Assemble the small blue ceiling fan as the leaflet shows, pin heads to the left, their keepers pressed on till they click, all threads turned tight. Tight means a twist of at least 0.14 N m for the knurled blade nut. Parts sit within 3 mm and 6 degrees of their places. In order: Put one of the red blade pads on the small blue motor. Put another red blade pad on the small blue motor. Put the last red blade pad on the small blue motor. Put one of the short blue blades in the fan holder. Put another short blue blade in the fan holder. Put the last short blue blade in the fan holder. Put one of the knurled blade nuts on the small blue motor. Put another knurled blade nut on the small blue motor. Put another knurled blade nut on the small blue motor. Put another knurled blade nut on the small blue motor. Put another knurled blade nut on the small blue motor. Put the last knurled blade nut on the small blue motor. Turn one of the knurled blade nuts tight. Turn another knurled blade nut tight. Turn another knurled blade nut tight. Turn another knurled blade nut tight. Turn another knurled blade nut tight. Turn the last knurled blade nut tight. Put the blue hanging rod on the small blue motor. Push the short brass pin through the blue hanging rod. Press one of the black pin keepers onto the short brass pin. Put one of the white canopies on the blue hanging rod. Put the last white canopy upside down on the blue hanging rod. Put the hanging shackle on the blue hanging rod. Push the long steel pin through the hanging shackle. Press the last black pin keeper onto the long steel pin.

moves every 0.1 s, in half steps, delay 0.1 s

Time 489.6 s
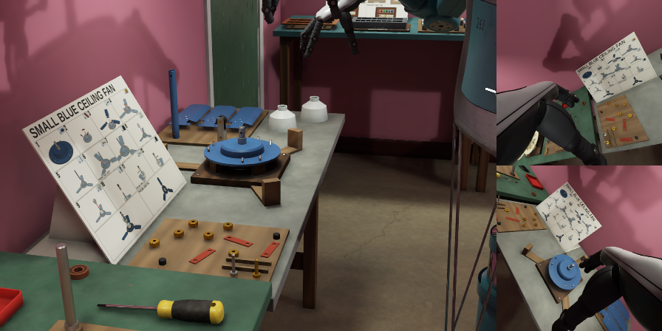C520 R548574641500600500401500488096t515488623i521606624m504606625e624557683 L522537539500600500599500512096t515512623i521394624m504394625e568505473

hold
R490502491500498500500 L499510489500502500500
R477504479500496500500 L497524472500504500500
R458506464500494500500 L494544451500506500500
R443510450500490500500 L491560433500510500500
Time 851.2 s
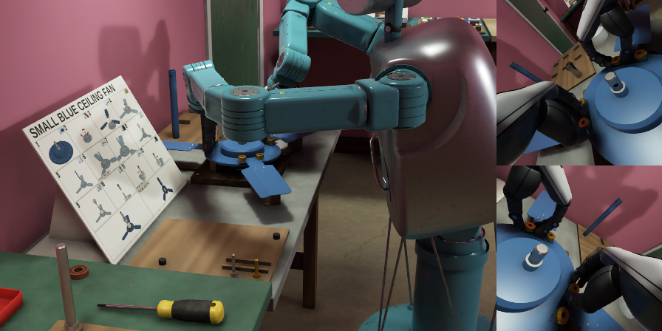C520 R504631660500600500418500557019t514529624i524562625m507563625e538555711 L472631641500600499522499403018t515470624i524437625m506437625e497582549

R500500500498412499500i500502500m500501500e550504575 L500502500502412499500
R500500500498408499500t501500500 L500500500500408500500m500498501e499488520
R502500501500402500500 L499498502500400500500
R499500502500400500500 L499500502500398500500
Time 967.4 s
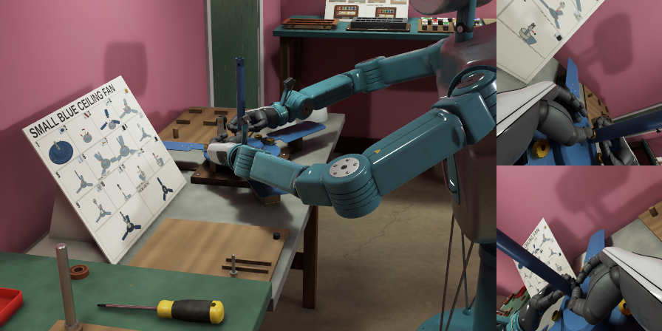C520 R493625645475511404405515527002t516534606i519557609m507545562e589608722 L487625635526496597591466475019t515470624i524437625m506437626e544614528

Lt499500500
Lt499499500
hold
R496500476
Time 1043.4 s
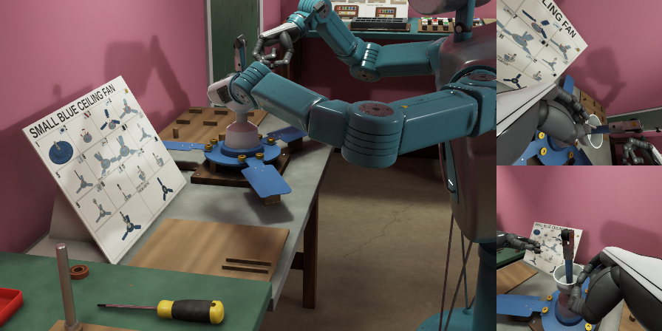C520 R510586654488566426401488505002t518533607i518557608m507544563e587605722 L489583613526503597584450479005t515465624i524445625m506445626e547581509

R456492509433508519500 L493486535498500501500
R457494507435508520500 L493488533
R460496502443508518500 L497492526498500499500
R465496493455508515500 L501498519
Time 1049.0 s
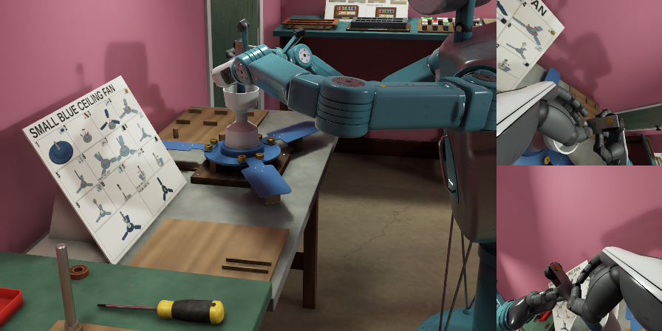C520 R494581647475505403405479523002t518533607i518557608m507544563e587624708 L491581635527505596584450479018t515470625i524437625m506437626e540575523

R499500498 L495502480
L494502478501502498500
R500500500 L489504478
L484506481500500500500
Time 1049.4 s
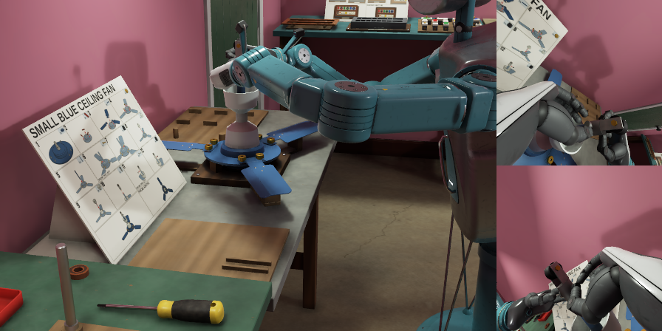C520 R494581646475505403405479523002t518533607i518557608m507544563e586624707 L490581631527504596584450478017t515470625i523437625m506437626e540577521

L483508493
L482510504
L489508510
L499504512
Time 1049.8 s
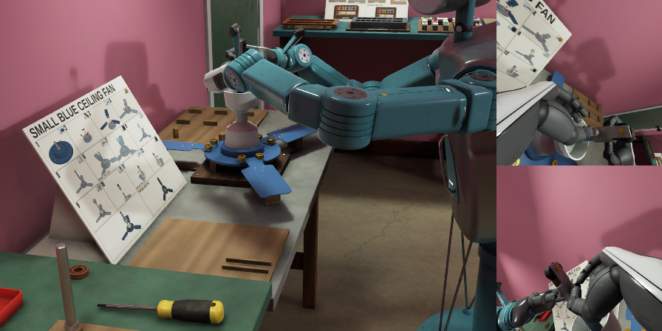C520 R494581647475505403405479523002t518533607i518557608m507544563e587624708 L487583630527505596584450479017t515470625i523437625m506437626e540579522

L503498511
L503498511
L503500511e498490506
L503500511e498490506
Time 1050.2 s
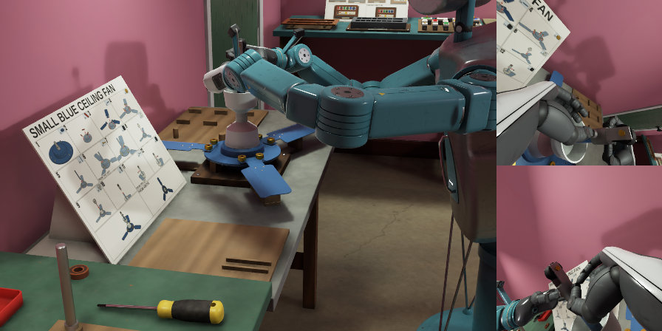C520 R494581647475505403405479523002t518533607i518557608m507544563e587624708 L487583632527505596584450479017t515470625i523437625m506437626e539578524

L503500511e498494506
L501500511e499496504
L500500506
hold
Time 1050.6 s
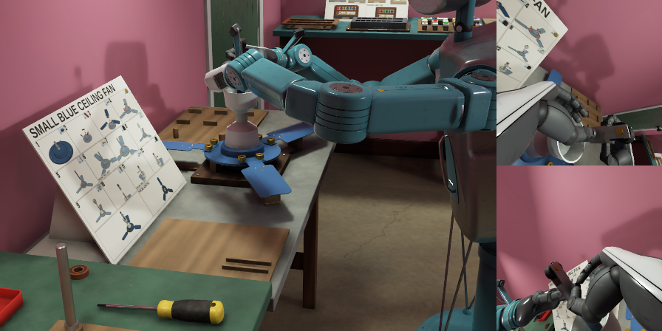C520 R494581647475505403405479523002t518533607i518557608m507544563e586624708 L487583634527505596584450479017t515470625i523437625m506437626e539577525

hold
Rt499504498m500501500
Rt499505497i501494497
R499500498t500511494i502489494m500500502 L499500502
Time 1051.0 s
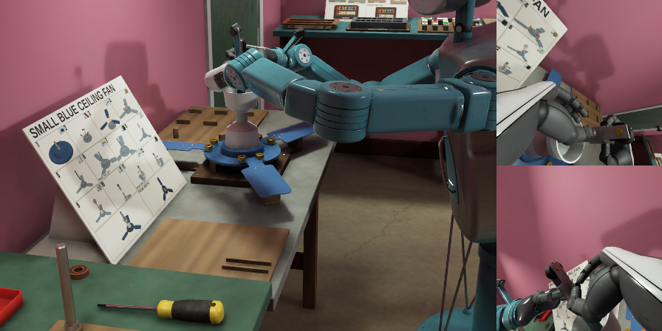C520 R494581647475505403405479523002t518533607i518557608m507544563e586624708 L488583634527505596584450479017t515470625i523437625m506437626e539577525

R497500495t502517490i504483489m500500501 L501500504t500499499
R498500491
R497500487t502518489i504482488m500501499 L504502507
R498500483 L504502509t499501500
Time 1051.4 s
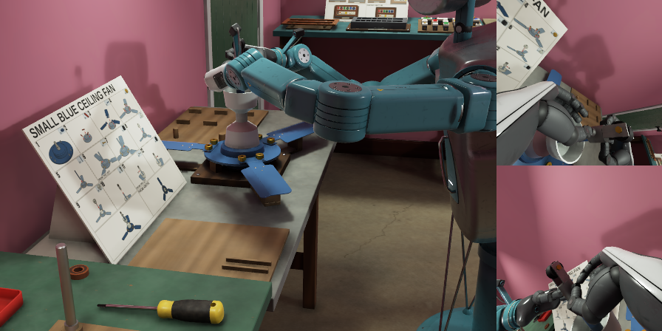C520 R493581646475505403405479524002t517534607i518557608m507545564e586624707 L487583634527504596584450479015t516468624i523437625m506437626e539577525

R497502481i504482489 L505502514t499502501
R497502479 L506502516
R498500477 L510502517t498504502
Lt498506502
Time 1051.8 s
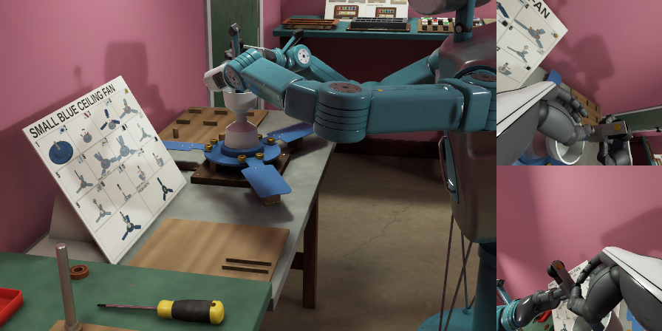C520 R493581645474505403405479524003t518533607i519557607m507545563e586624706 L487582634527504596584450479013t516465623i523437625m506437626e539577525

R499500479 L509504519
Lt497508502
Lt497509503
R499500481 L512502518t497509503
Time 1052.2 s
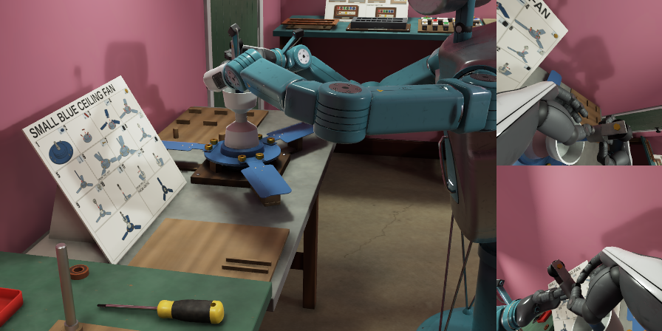C520 R493581645474505403405479524003t518533607i519557607m507545563e586624706 L487583634527504596584450479013t516465623i523437625m506437626e538577525

R501500488 L510502509t497510503
R505500497 L508504502
R503500503 L504502499t497509501
R500500506 L501500498
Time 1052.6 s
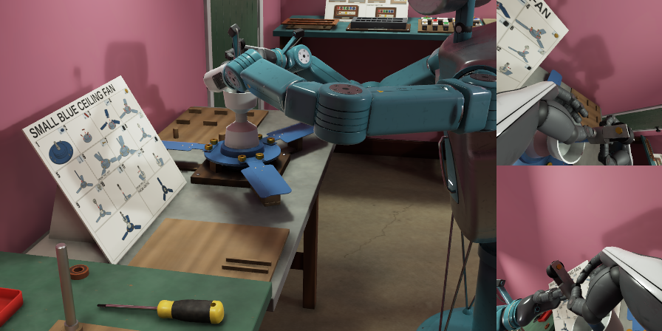C520 R494581646475505403405479523002t517534607i518557608m507545563e586624707 L487583634527504596584450478020t514472626i523437625m506437626e539578524

R501500511 L498500493t500499499
R503500511 L496500491t501494499
Lt502494499
hold
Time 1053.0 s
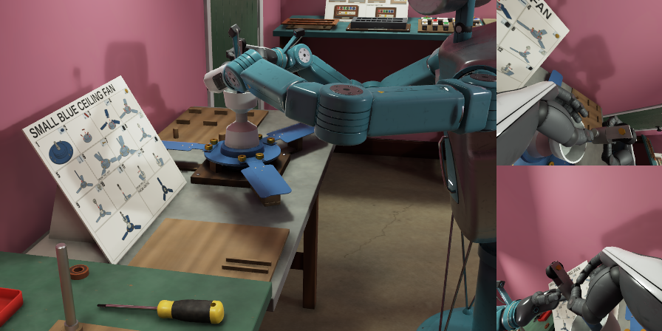C520 R494581647475505403405479523002t517533607i518556608m507545563e587624708 L487583633527504596584450479020t514472625i523437625m506437626e539578524

R499502502
hold
hold
R500500500
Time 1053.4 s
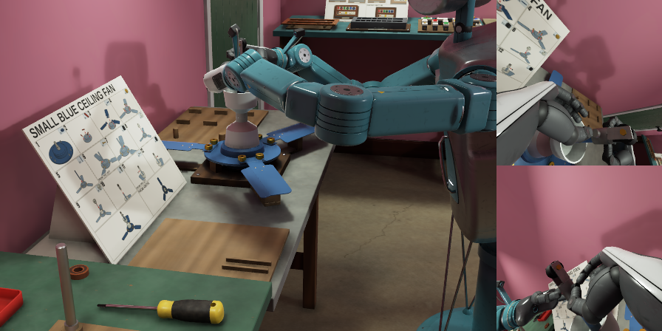C520 R494581648475505403405479523002t517533607i518556608m507545563e587624708 L487583632527505596584450479018t515470625i523437625m506437626e539578524

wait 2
R501500502
R501500504
R500500506
R500500506
hold
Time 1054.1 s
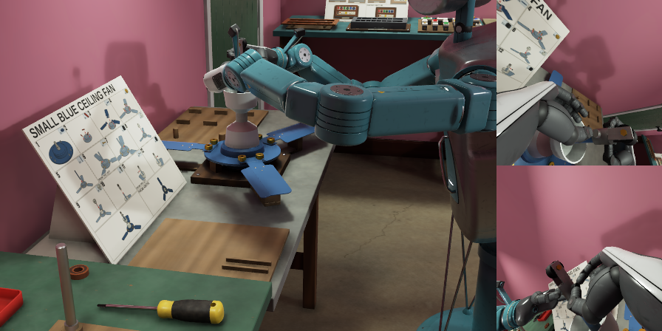C520 R494581648475505403405479523002t517533607i518556608m507545563e587624708 L487583632527505596584450479018t515470625i523437625m506437626e539578524

hold
R499500498500496500500
R496500493500492500500
R498500491
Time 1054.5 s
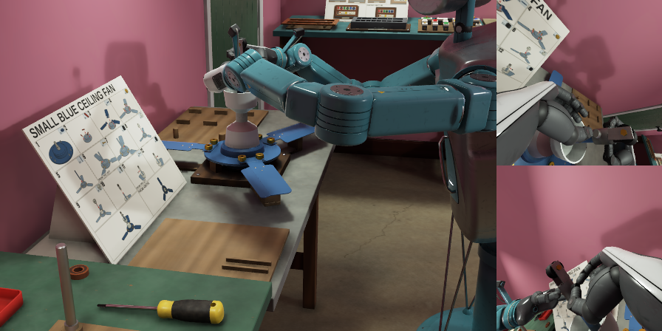C520 R494581648478505403404479521002t517533607i518556608m507545563e586624708 L487583633527505596584450479018t515470625i523437625m506437626e539578524

R500500492500500500500e499496504
hold
Ri504482487m500500499
hold
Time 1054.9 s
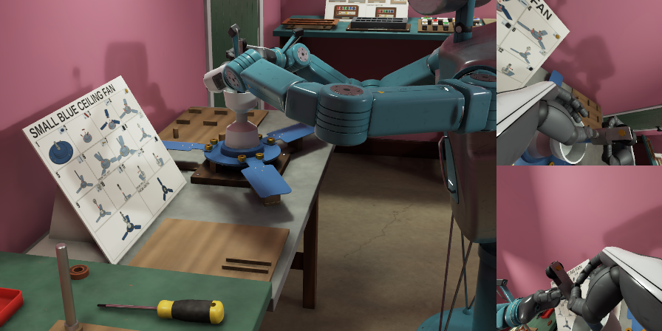C520 R494581647478505403404479521002t517533607i518556608m507545563e586623708 L487583633527505596584450479018t515470625i523437625m506437626e539578524

hold
hold
Rt502514492i503487491 Lt500502500i500497500m500497500
Rt501504498i501496498 Lt500508500i500491500m500491500
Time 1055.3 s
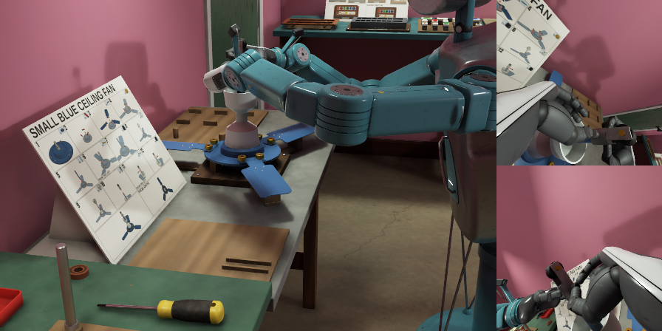C520 R494581647478505403404479521002t518533607i518556608m507545562e586623708 L487583632527505596584450479019t515470625i523437625m506437626e539578524

Rt500499500i500501500 Lt500511500i500489500m500489500
Rt500498500
Rt500498500i500503500
Rt500496500i500506500m500499502
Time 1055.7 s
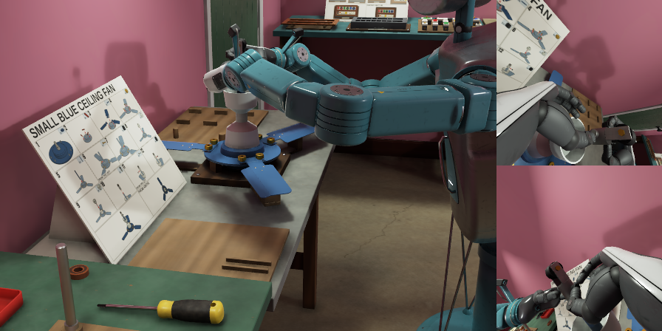C520 R494581647478505403404479521005t518532607i519558608m507545562e586623708 L487583632527505596584450479039t515480625i523426625m506426626e539578524

Rt499492500i499510500m500499506
Rt500495500i499508499
Rt500498499m500500506
Rm499500506
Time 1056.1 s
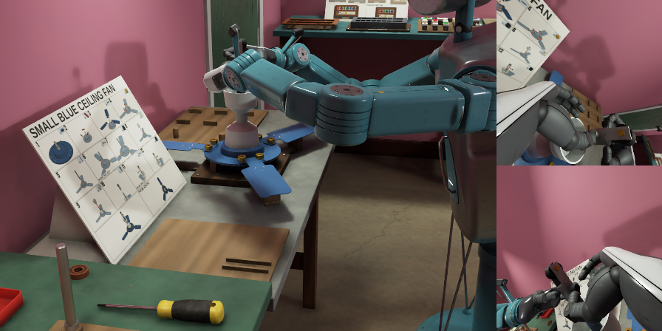C520 R494581647478505403404479521015t517525607i518567608m507544569e586623708 L487583632527505596584450479040t515481625i523426625m506426626e539578524

R501500504m499499505 L499500496
R505500520 L497500481
R514502539501500498500 L498500462
R531504554497502487500m500500501 L510502447499500496500
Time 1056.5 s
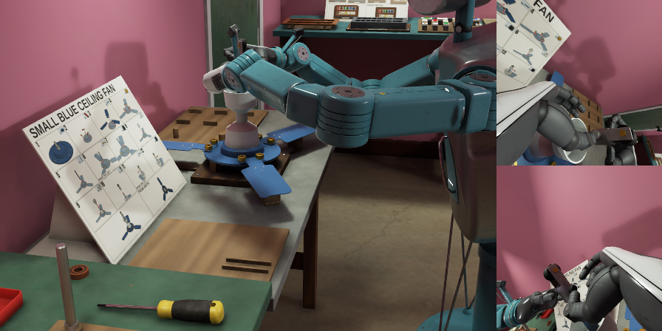C520 R495581651478505403404480521015t518526606i518568607m506543574e588623711 L486583628527504596584450479040t515481625i523426625m506426626e540579521

R550504563492502475500 L523504436500500492500
R565504565489500464500 L534502428499498489500
R574506565489500458500 L539504423499498489500e548496430
R576506566487502455500 L544504421499500489500
